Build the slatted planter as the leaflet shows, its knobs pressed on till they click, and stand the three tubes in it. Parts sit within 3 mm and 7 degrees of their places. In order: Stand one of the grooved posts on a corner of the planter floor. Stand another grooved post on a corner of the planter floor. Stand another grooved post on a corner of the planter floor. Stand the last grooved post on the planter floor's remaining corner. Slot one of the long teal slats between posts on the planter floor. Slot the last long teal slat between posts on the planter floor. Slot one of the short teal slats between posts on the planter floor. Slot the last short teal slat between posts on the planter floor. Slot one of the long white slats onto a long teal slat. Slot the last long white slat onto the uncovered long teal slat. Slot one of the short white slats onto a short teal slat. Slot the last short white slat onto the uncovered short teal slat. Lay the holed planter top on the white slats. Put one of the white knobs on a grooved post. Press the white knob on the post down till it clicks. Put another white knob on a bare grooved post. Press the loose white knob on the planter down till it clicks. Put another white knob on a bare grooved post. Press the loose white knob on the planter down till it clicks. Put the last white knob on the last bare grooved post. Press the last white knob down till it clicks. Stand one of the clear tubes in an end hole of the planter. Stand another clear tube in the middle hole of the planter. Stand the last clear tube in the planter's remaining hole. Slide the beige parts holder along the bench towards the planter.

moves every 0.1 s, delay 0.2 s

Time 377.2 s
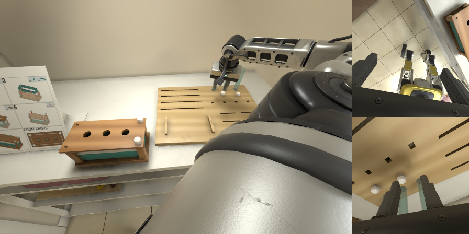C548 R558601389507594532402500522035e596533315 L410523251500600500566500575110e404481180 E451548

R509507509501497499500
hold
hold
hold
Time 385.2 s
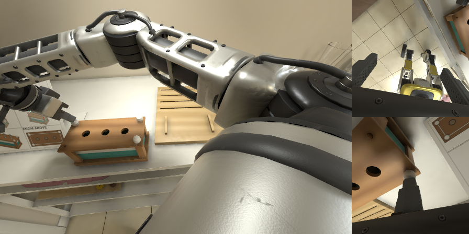C548 R415586325510593534405498532000e478526323 L410522251500600500566500575110e404481181 E451548

R509490503498502500510
R527488512498510502506
R547493519499518505500
R558502523499521507506
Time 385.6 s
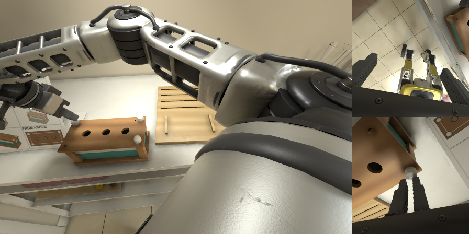C548 R423583328511594531409497541002e484523328 L410522251500600500566500575110e405481181 E451548

R559506524498522507507
R559507523498522506500
R559507523499522506503
R559507523499522506500
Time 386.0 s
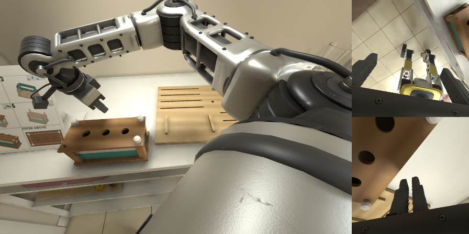C548 R445585336511596526424491564008e508524342 L410522251500600500566500575110e405481180 E451548

R559507523499522506503
R559507523499522506500
R558506524499522507503
R558506524499522507500
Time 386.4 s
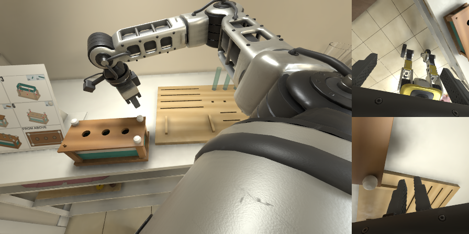C548 R473588347508597522454485587017e536526347 L410522251500600500566500575110e405481180 E451548

R558507523499522506500
R558507523499522506500
R558507524499522506505
R558506524499522506500
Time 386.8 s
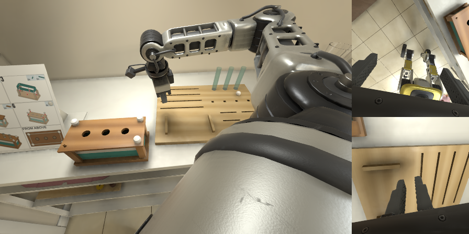C548 R498591357505598518486483597022e563529341 L410522251500600500566500575110e405481180 E451548

R558506524499521506503
R557506524499521507500
R557507524499522507503e536504467
R558507524499522506500e529505468
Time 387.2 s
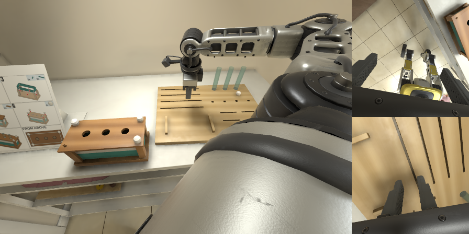C548 R519593366501599516514484598025e584530328 L410522251500600500566500575110e405481180 E451548

R558507524499522506503e524504471
R557506524499521506500e519503475
R557507523499521506500e514504480
R557507524499522507500e511504483
